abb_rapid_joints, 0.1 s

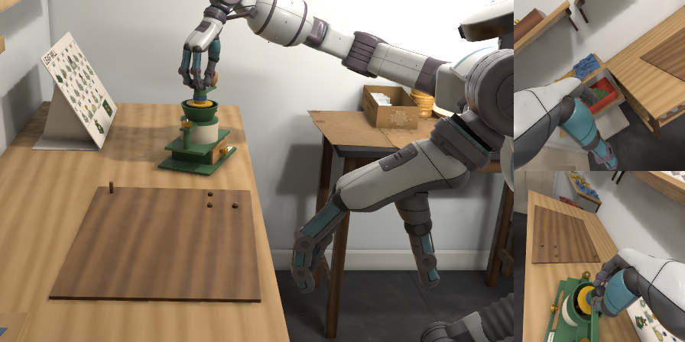R joints 121 68 -63 80 106 -82 -37, 781 -498 227, 0 0 -100, 64 77 0, 22, tips 22 37 152, 34 78 154, 9 80 154. L joints 37 75 43 112 81 -100 12, 546 602 289, 0 0 -100, -100 0 0, 119, tips 21 13 152, 30 -130 154, 6 -130 154. Torso joints 285. Base. Camera 715 1248 665, -5 -93 -37, -100 4 5
T_ROB_R: MoveAbsJ [121.3,67.6,-63.4,80.0,106.4,-81.8,-36.5], vmax, fine, tool0;
T_ROB_R: g_MoveTo 21.6;
T_ROB_R: Set_thumb [21.9,37.2,152.4];
T_ROB_R: Set_index [33.6,78.0,154.3];
T_ROB_R: Set_middle [8.7,80.5,154.1];
T_ROB_L: MoveAbsJ [36.8,75.4,42.9,112.3,81.2,-99.8,12.2], vmax, fine, tool0;
T_ROB_L: g_MoveTo 119.0;
T_ROB_L: Set_thumb [21.4,13.5,151.9];
T_ROB_L: Set_index [29.9,-129.6,153.6];
T_ROB_L: Set_middle [5.7,-130.1,154.5];
Set_torso [284.7];
Set_base [0.0,0.0,0.0];

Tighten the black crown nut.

T_ROB_R: MoveAbsJ [121.1,70.5,-64.1,86.3,98.5,-76.0,-18.6], vmax, fine, tool0;
T_ROB_R: g_MoveTo 6.3;
T_ROB_R: Set_thumb [24.0,63.7,143.4];
T_ROB_R: Set_index [31.5,63.7,149.3];
T_ROB_R: Set_middle [8.0,65.6,148.2];
T_ROB_L: MoveAbsJ [36.8,75.4,42.8,112.4,81.2,-99.8,12.3], vmax, fine, tool0;
Set_base [0.0,-0.1,0.0];
